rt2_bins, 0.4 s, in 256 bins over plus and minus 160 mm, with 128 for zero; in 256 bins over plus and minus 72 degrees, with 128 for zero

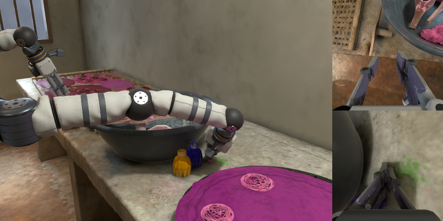R 416 -653 21, 56 29 -78, -23 -85 -47, 0. L 445 -87 229, 45 -15 -88, -62 -76 -19, 40. Camera -543 -709 498, 93 20 -31, 21 -98 -2

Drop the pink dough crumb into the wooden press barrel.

0 125 125 129 125 131 128 255 128 128 128 128 128 128 170
